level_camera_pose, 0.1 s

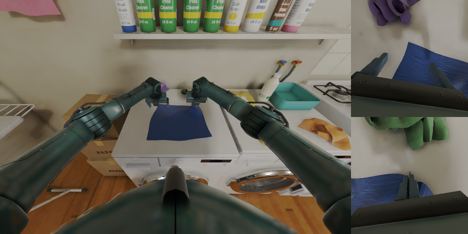R 116 475 586, -2 91 41, 100 2 -1, 2. L -106 476 581, 0 91 40, 100 0 -1, 102. Base. Head 0 45. Camera 1356, 0 71 71, 100 0 0
R529619397498591541600502499002 L474619395500591540600500499102 B500500500 E500500

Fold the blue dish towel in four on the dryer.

R529619396498591541600502499000 L475619396500591542600500499102
